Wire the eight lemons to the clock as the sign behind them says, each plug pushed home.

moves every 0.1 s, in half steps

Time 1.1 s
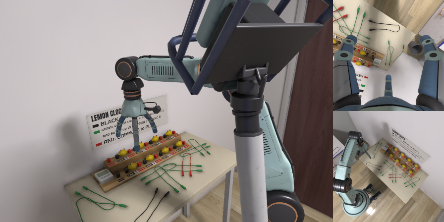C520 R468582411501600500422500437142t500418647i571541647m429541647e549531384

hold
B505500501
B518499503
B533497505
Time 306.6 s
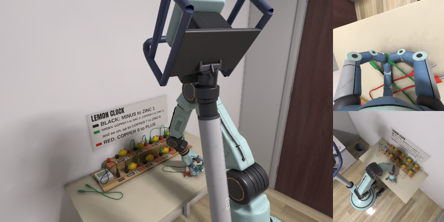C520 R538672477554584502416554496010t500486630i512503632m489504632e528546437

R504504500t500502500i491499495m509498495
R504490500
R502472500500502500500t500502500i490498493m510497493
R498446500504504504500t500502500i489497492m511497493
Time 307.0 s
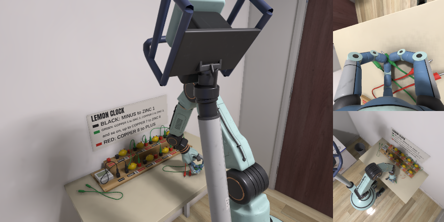C520 R538668477553585502415553497008t500487630i512503632m489504632e529544436

R496426498513508505500i488497491m512496492
R492408497521514510500t500502500i487496491m513496491
R488394497528522515500i486496490m514496490
R483380496533530520500i486496489
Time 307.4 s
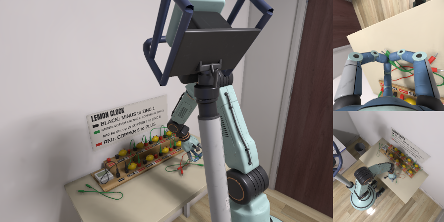C520 R536651477548587510412546513008t500488629i512503632m489504632e539533421

R479368496537536526500
R479368496538540530500
R479362496538546532500i485496488m514496489
R481362496536550534500
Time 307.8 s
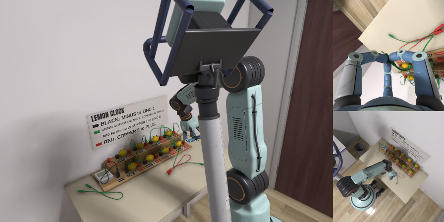C520 R532622476533592523415518549008t500488629i512503632m489504632e554525397

R485366496532550537500
R490364497531552541500
R494366499527550541500t500501501m514497489
R498364498525548539500
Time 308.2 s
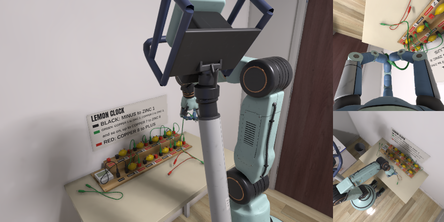C520 R529593476517592535439481577008t500488629i512503632m489504632e564525381

R498362498525546539500i484497488
R500368500524542537500t500500501i485497488m515497489
R500366500524538537500
R500364498524530535500
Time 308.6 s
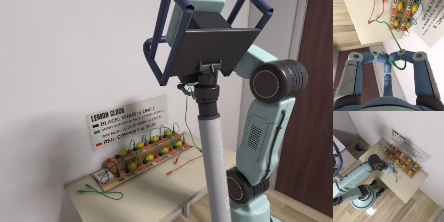C520 R528559476502586551480451585008t500489630i512504632m489504632e568526372

R498366498522522530500t500500502
R498370500514512517500i484497488
R496376502505504506500
R496390504m515498489
